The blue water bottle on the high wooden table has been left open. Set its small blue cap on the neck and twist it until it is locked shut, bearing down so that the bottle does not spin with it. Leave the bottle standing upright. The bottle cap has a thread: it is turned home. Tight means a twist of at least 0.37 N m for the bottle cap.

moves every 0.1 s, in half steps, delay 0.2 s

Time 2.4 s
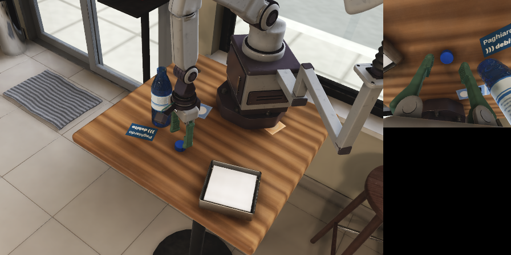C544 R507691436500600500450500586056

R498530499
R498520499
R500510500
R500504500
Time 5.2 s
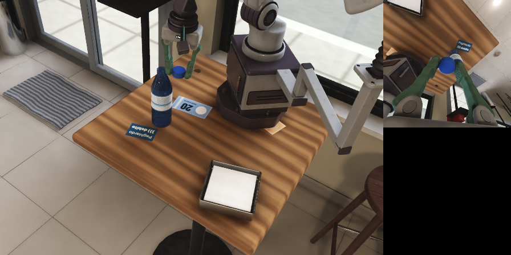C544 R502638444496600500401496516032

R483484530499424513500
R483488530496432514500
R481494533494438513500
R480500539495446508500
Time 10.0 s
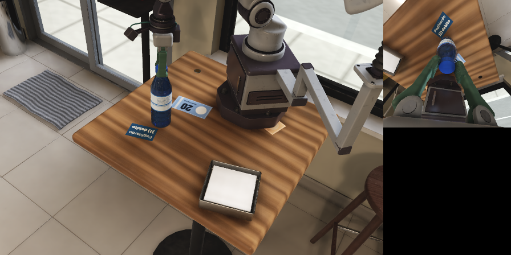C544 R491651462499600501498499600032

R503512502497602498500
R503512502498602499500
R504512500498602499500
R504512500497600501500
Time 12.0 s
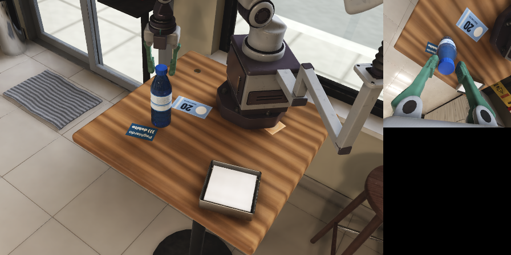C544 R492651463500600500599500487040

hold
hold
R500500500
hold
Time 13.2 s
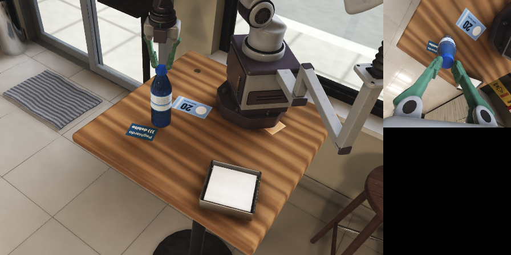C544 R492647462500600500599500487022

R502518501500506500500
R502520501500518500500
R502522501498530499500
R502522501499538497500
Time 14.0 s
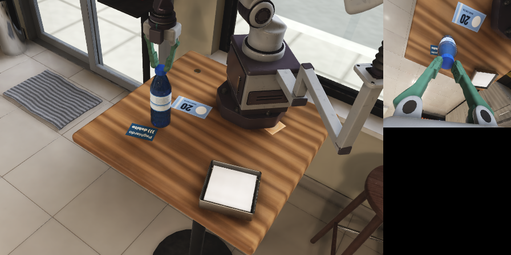C544 R491648462499600500591501459022

hold
hold
hold
hold
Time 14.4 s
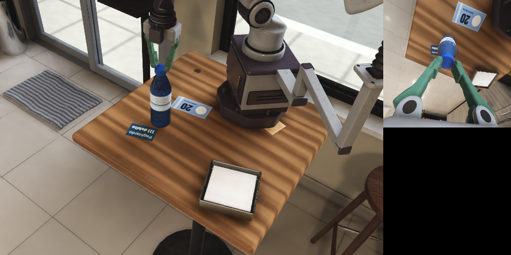C544 R491648462498600500592501461022

R502480501501502498540
R502456501500502496540
R500430500499500497540
R498416499500500500540
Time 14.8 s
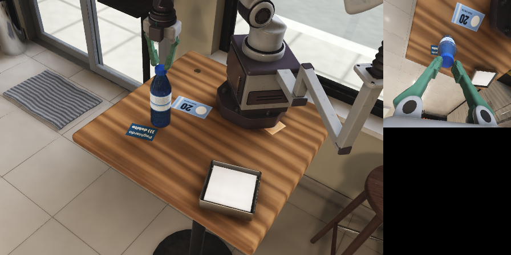C544 R491645462499600500592501460026

R500422500500500500540
R500442500500500500528
R500468500
hold
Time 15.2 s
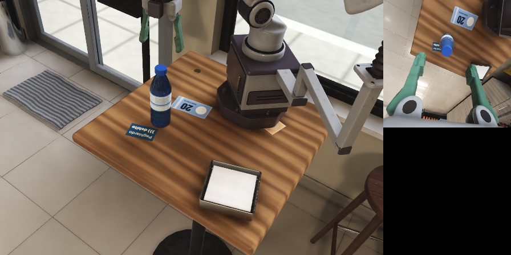C544 R491629462500600500592500460097

hold
R500500500
hold
hold
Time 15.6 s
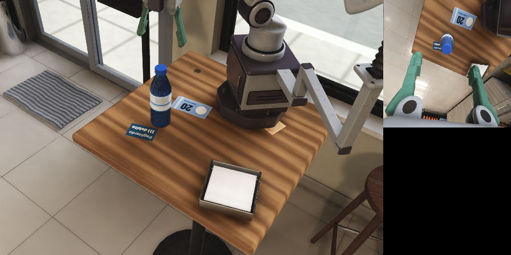C544 R491627462500600500592500460100

hold
hold
hold
hold
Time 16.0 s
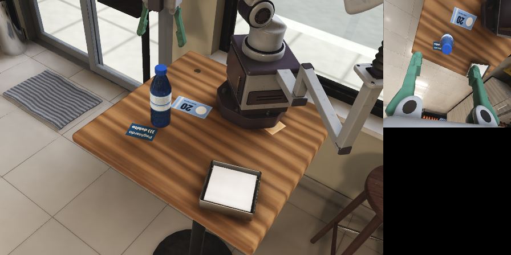C544 R491626462500600500592500460100

hold
hold
hold
hold
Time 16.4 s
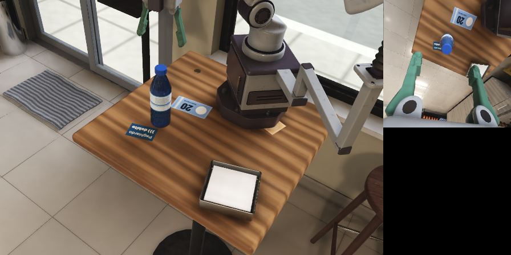C544 R491626462500600500592500460100

hold
hold
hold
hold
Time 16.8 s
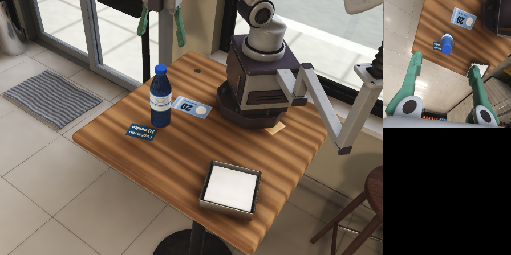C544 R491626462500600500592500460100

done
